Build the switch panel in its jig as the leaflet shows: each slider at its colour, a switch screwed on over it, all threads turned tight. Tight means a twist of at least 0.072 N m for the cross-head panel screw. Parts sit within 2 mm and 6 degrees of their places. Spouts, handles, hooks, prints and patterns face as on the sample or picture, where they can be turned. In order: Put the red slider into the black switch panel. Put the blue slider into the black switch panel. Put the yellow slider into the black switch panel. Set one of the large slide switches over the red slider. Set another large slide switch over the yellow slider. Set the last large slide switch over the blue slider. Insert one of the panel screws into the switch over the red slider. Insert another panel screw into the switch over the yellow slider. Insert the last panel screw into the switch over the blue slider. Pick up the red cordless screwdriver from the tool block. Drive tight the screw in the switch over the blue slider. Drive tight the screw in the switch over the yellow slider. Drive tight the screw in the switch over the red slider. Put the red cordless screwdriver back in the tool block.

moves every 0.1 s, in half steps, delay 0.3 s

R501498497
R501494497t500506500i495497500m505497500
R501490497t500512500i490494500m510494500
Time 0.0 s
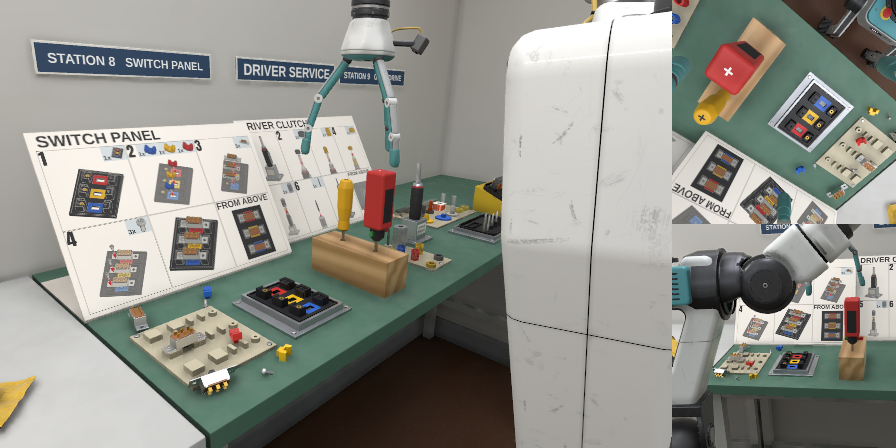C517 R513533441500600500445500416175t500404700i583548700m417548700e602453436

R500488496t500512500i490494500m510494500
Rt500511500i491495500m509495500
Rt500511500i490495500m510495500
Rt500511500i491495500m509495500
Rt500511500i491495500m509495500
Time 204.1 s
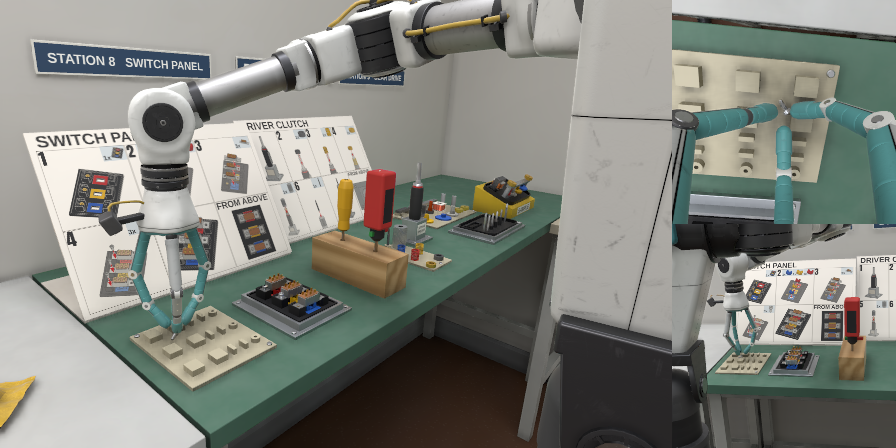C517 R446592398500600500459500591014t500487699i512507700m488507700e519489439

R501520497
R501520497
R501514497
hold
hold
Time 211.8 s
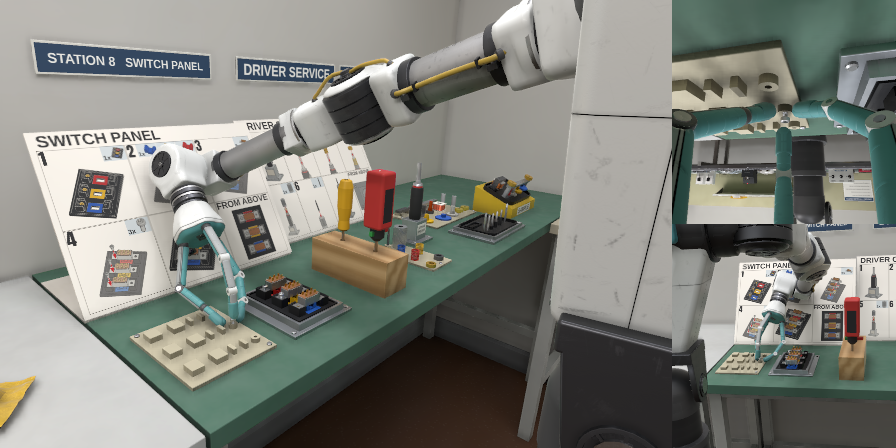C517 R463594408544567440589463525017t500485700i513507700m487507700e512513426

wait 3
R503486497
R503476497502500499500
R504468494511504500500
R505468492522510502500
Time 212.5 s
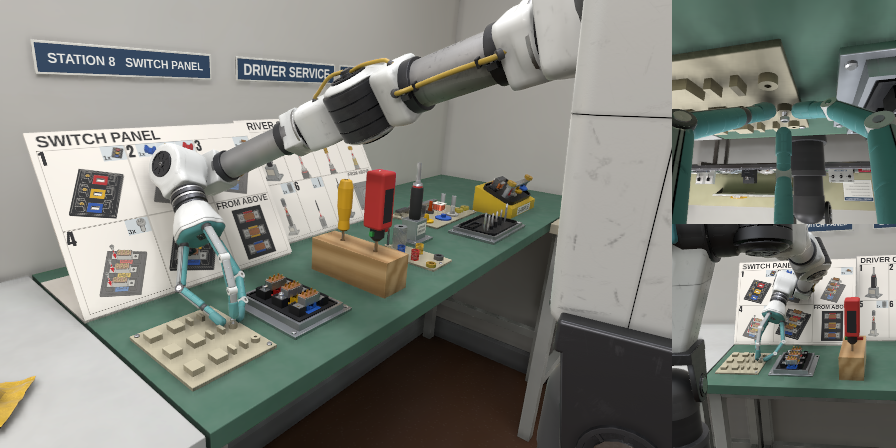C517 R463594408544567440589463525017t500485700i513507700m487507700e512513426

R508474486541518506500e554420571
R508480482555524509500
R511484479562530513500
R511488477565534514500
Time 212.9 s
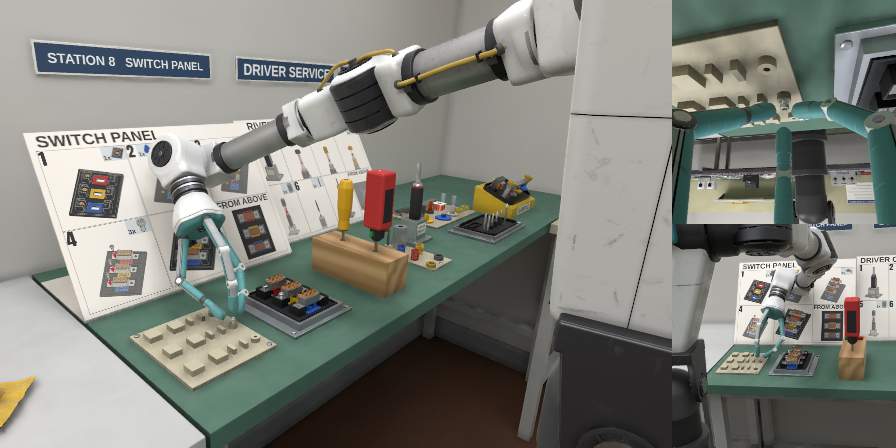C517 R464591408543570443590462521017t500485700i513507700m487507700e516508432

R511490477565538519500
R511492477562540522500
R511492477560540524500
R511494477557540526500
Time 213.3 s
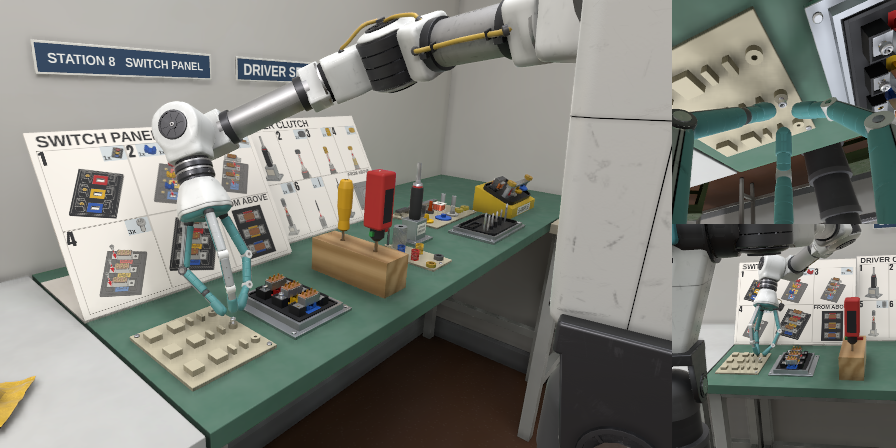C517 R464589407530589465594465494017t500485700i513507700m487507700e525492443

R509496478550536526500
R508498482541530525500
R506502487528522517500
R505506492517514511500
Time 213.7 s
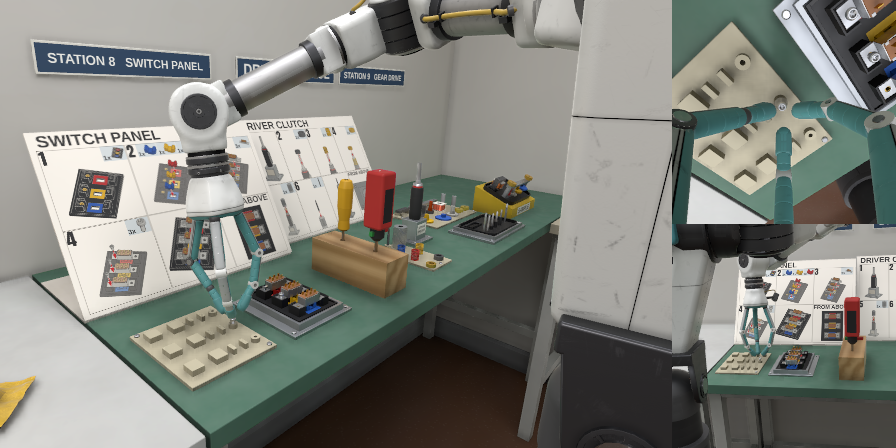C517 R465589405512599494592486464017t500485700i513507700m487507700e527478444

R502506495
hold
hold
hold
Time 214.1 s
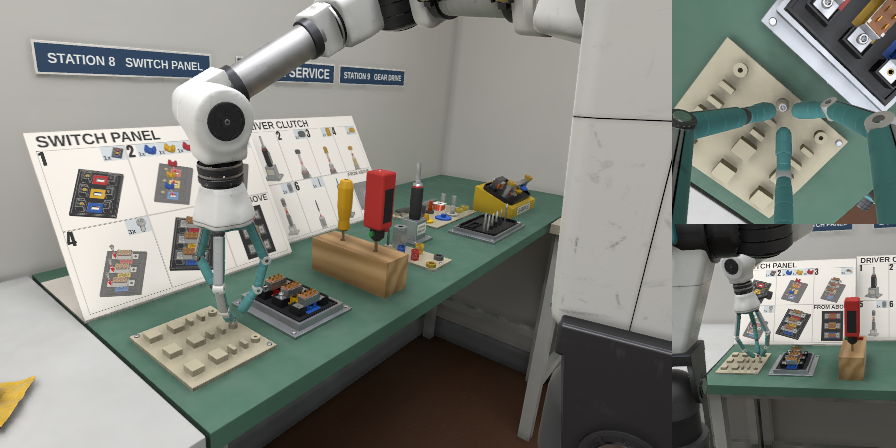C517 R465590404501599513586506450017t500485700i513507700m487507700e524471441

hold
hold
hold
R499500498
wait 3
R501504497
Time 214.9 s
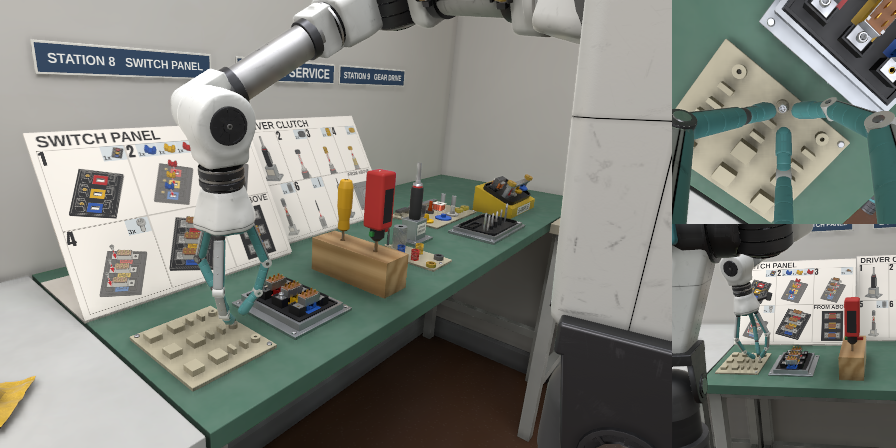C517 R465591405500599514586507449017t500485700i513507700m487507700e523471441

R501510497
R501516497
R499516498
R499510498
R499504498
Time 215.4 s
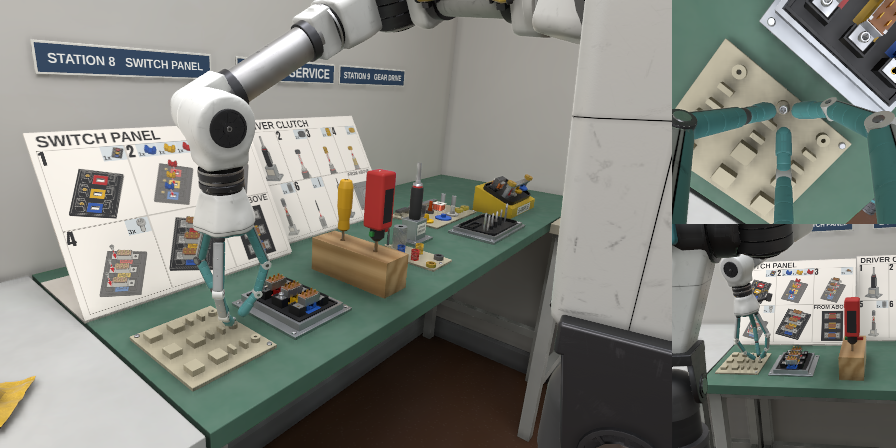C517 R465592405500599514586507449017t500485700i513507700m487507700e523471441

hold
hold
hold
Rt500505500i495497500m505497500
